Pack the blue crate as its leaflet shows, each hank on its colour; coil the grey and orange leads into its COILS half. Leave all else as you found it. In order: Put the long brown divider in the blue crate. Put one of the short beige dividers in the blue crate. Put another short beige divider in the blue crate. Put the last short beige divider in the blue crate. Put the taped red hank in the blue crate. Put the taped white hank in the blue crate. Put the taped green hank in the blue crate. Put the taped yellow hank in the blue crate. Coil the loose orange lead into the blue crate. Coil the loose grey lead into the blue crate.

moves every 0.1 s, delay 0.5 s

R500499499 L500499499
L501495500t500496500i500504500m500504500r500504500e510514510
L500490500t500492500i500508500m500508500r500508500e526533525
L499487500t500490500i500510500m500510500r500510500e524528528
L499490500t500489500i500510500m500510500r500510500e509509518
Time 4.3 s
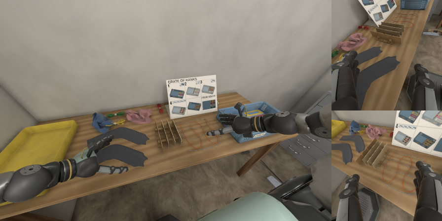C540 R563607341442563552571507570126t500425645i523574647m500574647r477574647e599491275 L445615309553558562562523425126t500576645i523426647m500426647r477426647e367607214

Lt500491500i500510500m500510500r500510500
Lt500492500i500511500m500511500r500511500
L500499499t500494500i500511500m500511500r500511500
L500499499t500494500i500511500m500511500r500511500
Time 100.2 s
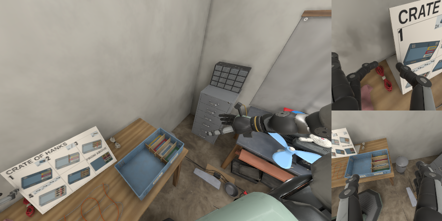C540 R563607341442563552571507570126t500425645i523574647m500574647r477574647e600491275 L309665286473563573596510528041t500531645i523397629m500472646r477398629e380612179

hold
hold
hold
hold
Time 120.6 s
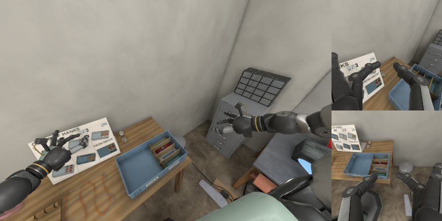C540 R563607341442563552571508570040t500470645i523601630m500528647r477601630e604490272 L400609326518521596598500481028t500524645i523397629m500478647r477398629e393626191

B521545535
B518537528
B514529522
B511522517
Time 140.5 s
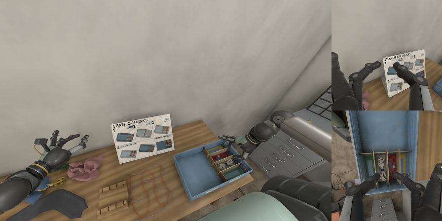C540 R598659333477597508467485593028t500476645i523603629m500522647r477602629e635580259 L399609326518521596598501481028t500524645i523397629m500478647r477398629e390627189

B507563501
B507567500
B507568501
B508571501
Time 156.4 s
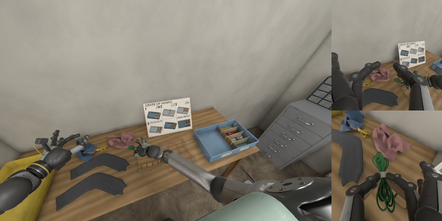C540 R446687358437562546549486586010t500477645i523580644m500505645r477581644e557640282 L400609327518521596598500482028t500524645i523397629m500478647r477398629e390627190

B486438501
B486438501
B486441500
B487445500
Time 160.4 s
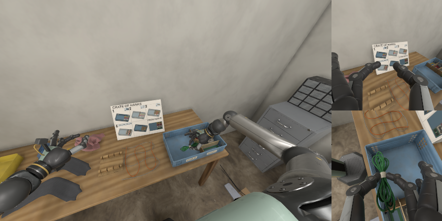C540 R544671355444583497491498600009t500478645i523578645m500505645r477578645e617596293 L400609326518521596598500481028t500524645i523397629m500478647r477398629e390627189

R534493512501497486500e492487513
hold
hold
Rt500508497i500499500m500489495
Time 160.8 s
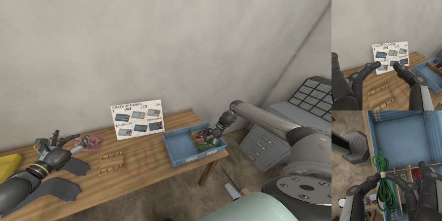C540 R572670361464593489478503598009t500478645i523578645m500505645r477578645e618581302 L400609326518521596598500481028t500524645i523397629m500478647r477398629e390627189

Rt500505498m500494497
R499499499i500501500r500501500
R498503500501500499500i500502499
R495512502i500502499r500502499e494502507
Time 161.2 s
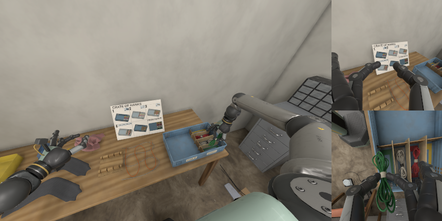C540 R588667367482598490475506597009t500478645i523578645m500505645r477578645e616575306 L400609326518521596598500481028t500524645i523397629m500478647r477398629e390627189

R495519502e492504508
R497522502
R499522499i500501500
R500521498m500493497
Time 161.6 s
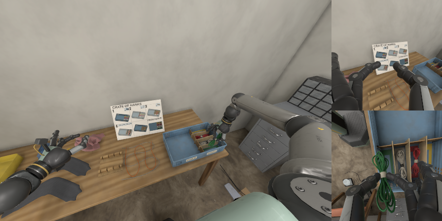C540 R587667367483598490475506597010t500478645i523577645m500505645r477578645e616575306 L400609326518521596598500481028t500524645i523397629m500478647r477398629e390627189

R501518499t500505499
R500517499
R500511499
R500504499
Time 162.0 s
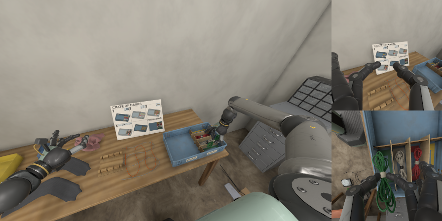C540 R586674368484598490475505597010t500478645i523579644m500506645r477580644e613577308 L400609326518521596598500481028t500524645i523397629m500478647r477398629e390627189

hold
hold
hold
hold
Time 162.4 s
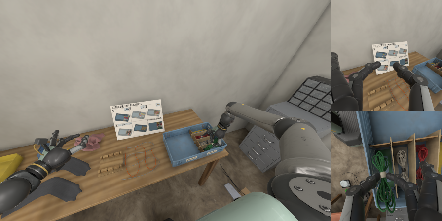C540 R586683368483598490475505597010t500477645i523580644m500505645r477580644e611581310 L400608326518521596598500481028t500524645i523397629m500478647r477398629e390626189

R499499498
R498498498
hold
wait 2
Rt500503499m500496499
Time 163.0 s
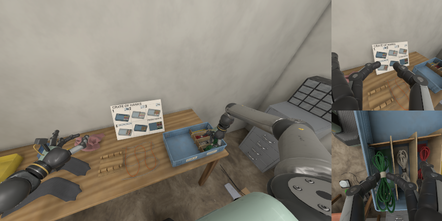C540 R586685368484598490475505597010t500477645i523580644m500506645r477580644e610581310 L400608326518521596598500481028t500524645i523397629m500478647r477398629e390627189

Rt500499500m500499500
Rm500501500
Rt500499500
Rt500499500m500501500
Rt500499500m500501500
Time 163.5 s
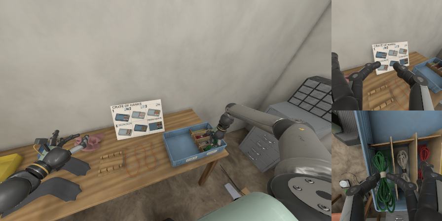C540 R586685368484598490475505597010t500477645i523580644m500506645r477580644e611581310 L400608326518521596598500481028t500524645i523397629m500478647r477398629e390627189

Rt500495500i500501499m500506500r500501499
Rt500493500i500512493m500513500r500511494
Ri500516491m500515500r500517490
Rt500498500i500516490m500510501r500516490
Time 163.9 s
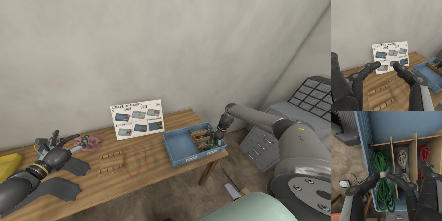C540 R586685368484598490475505597013t500476645i523580644m500507646r477580644e611581310 L400608326518521596598500481028t500524645i523397629m500478647r477398629e390627189

Rt500501500i500512491r500511492
Rt500503500i500505495r500508494
Rt500503500i500506494
Rt500503500i500503498
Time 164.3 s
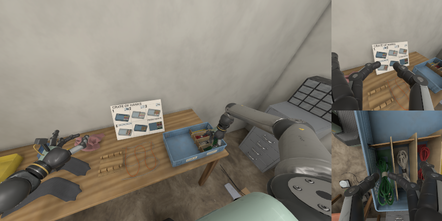C540 R586685368484598490475505597022t500472645i523582643m500512646r477582643e611581310 L400608326518521596598500481028t500524645i523397629m500478647r477398629e390627189

Rt500503500r500501499
Rt500504500i500504496
R500494499i500504497
R500485499
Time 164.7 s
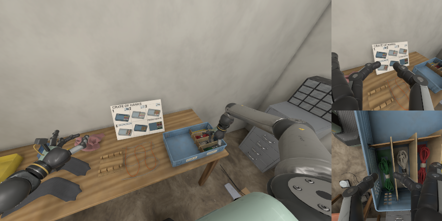C540 R586685368484598490475505597034t500471645i523597634m500522647r477599632e611581310 L400608326518521596598500481028t500524645i523397629m500478647r477398629e390627189

R501475498r500502498
R501467498
R491468497500500502500e506483499
R475475495499501506500e503487500
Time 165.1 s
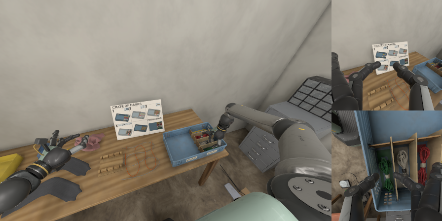C540 R586685368484598490475505597031t500474645i523600632m500522647r477602630e611581310 L400608326518521596598500481028t500524645i523397629m500478647r477398629e390627189

R458486493498502510500
R445496492498503514500
R438503491498504516500
R439504490498504516500
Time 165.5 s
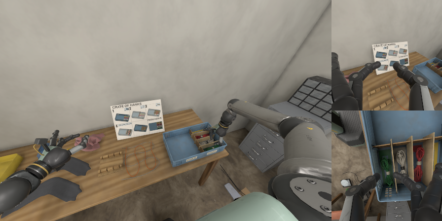C540 R586675368484598491475505597028t500476645i523602629m500522647r477601631e614577308 L400608326518521596598500481028t500524645i523397629m500478647r477398629e390626189

R437504489498503516500
R437504490498503516500
R437505490498504517500
R439506491499504516500
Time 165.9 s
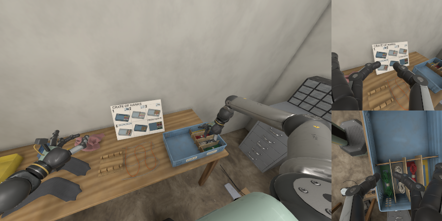C540 R569669366470595490477503597028t500476645i523602629m500522647r477601631e614575308 L400609326518521596598500481028t500524645i523397629m500478647r477398629e390627189

R439506490499504516500
R438507490499504516500
R437507490499503514500
R438506491501503509500
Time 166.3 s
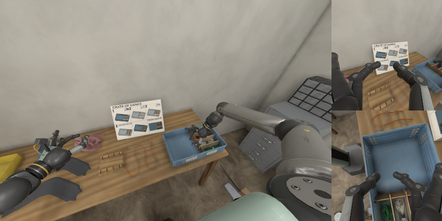C540 R541671362448585489481502598028t500476645i523602629m500522647r477601631e612582308 L400609326518521596598500481028t500524645i523397629m500478647r477398629e390627189

R437507491503504504500e474522506
R437507490504504502500e471520508
R436507489504504501500
R437507490503504500500
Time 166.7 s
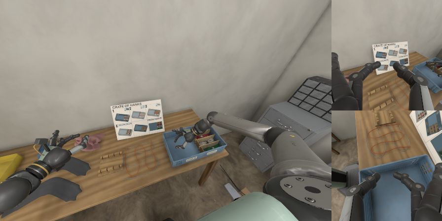C540 R514674358429570490487500599028t500476645i523602629m500522647r477601631e606592309 L400609326518521596598500481028t500524645i523397629m500478647r477398629e390627189

R436507490503504500500
R436508490504504501500
R438508490504504501500e454518503
R438508490504504500500e450515502
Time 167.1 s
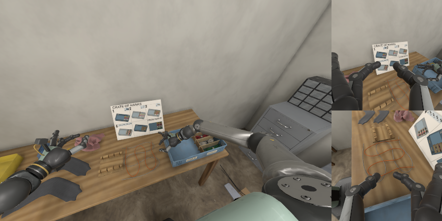C540 R486677355423564496492497600028t500476645i523602629m500522647r477601631e595602311 L400609326518521596598500481028t500524645i523397629m500478647r477398629e390627189

R438508490504503500500e447513499
R437508490503503501500e443512496
R453506493503503501500e456507495
R478502496502502500500
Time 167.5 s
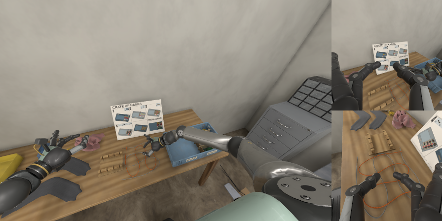C540 R459680351423563503497492600028t500476645i523602629m500522647r477601631e578612313 L401609326518521596598500481028t500524645i523397629m500478647r477398629e390627189

hold
hold
hold
hold
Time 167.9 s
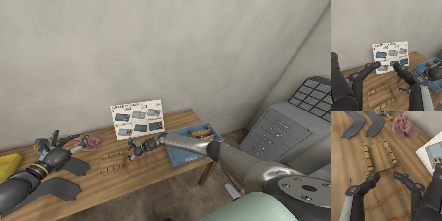C540 R431684348422563509502488599028t500476645i523602629m500522647r477601631e555618313 L401609326518521596598500481028t500524645i523397629m500478647r477398629e390627189

hold
R501500499
R502500500
hold
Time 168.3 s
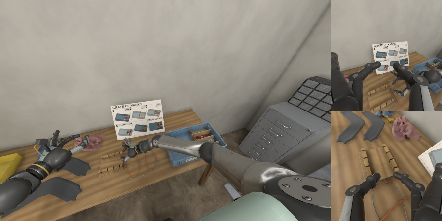C540 R425685347423562511503486599028t500476645i523602629m500522647r477601631e550619313 L401609326518521596598500481028t500524645i523397629m500478647r477398629e391627189

hold
hold
hold
B502504500
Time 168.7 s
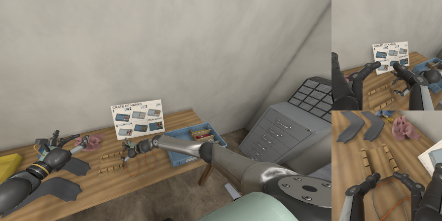C540 R425685347423563511503486599028t500476645i523602629m500522647r477601631e550619313 L401609326518521596598500481028t500524645i523397629m500478647r477398629e391627189

B505510500
B508518499
R498500499 B512526499
B515533500
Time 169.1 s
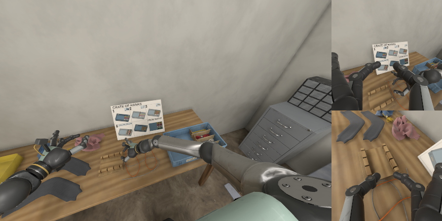C540 R425685347423562511503486599028t500476645i523602629m500522647r477601631e550619313 L401609326518521596598500481028t500524645i523397629m500478647r477398629e391627189

B518540500
B521545499
B523550499
B525554499
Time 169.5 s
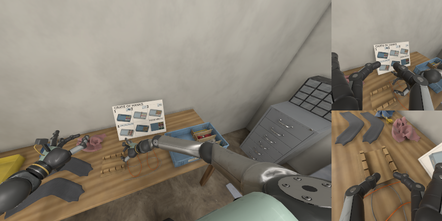C540 R424685347423562511503486599028t500476645i523602629m500522647r477601631e550619313 L400609326518521596598501481028t500524645i523397629m500478647r477398629e391627189

B527558499
B528561499
B529562499
B530564499
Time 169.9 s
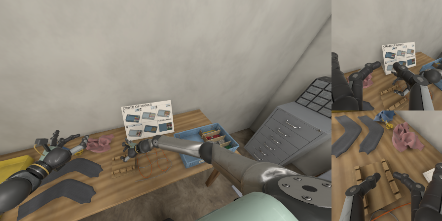C540 R425685347423562511503486599028t500476645i523602629m500522647r477601631e553619312 L400609326518521596598500481028t500524645i523397629m500478647r477398629e393627189

B529563499
B529563499
B528561499
B527558499
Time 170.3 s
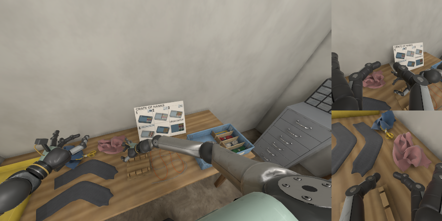C540 R425685347423562511503486599028t500476645i523602629m500522647r477601631e554619312 L401609326518521596598500481028t500524645i523397629m500478647r477398629e394627189

B525554499
B523551499
B520545499
B519540500
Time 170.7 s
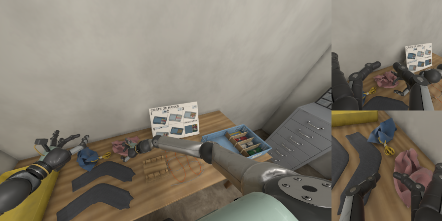C540 R425685347423563511503486599028t500476645i523602629m500522647r477601631e554619312 L401609326518521596598500481028t500524645i523397629m500478647r477398629e395627189

B515532500
B512525499
B508519499
B505511500
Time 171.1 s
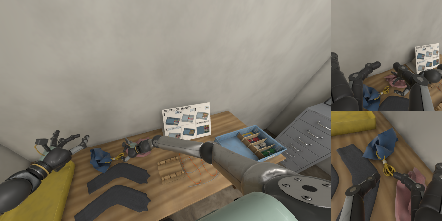C540 R426685347423563511503486599028t500476645i523602629m500522647r477601631e554619312 L401609326518521596598500481028t500524645i523397629m500478647r477398629e394627189

hold
hold
hold
hold
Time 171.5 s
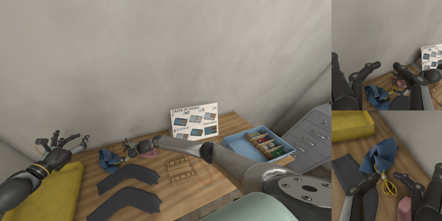C540 R426685347423563511503486599028t500476645i523602629m500522647r477601631e553619312 L402609326518521596598500481028t500524645i523397629m500478647r477398629e393627189

hold
hold
hold
hold
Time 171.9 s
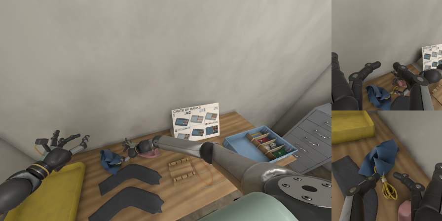C540 R426685347423562511503486599028t500476645i523602629m500522647r477601631e551619313 L401609326518521596598500481028t500524645i523397629m500478647r477398629e391627189

hold
R498518499500495500500t500498500m500502500
R495537499500490500500t500497500m500503500
R496537500500491501500
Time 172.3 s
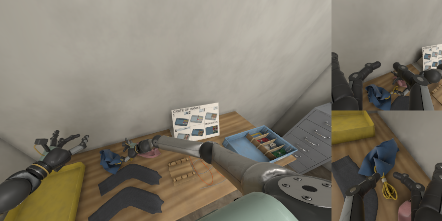C540 R425685347423563511503486599028t500476645i523602629m500522647r477601631e550619313 L401609326518521596598500481028t500524645i523397629m500478647r477398629e391627189

R498528500500495501500
R500522499
R502517499
R502509499
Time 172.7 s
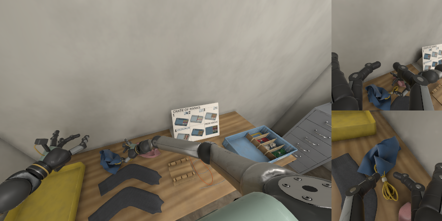C540 R424691347422563507498486599030t500476645i523602629m500523647r477601631e547619313 L401609326518521596598500481028t500524645i523397629m500478647r477398629e390627189

hold
hold
R502503500
Rt500501500m500497499r500502498
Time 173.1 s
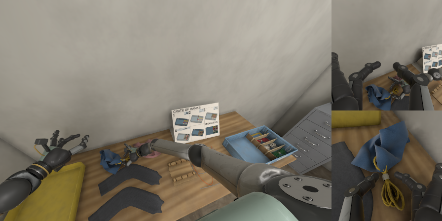C540 R423703346421562502491486599034t500473645i523602629m500525647r477601631e537620310 L401609326518521596598500481028t500524645i523397629m500478647r477398629e391627189

Rt500504500m500494499
Rm500495500
Rt500504500m500496500
Rt500505500m500496500
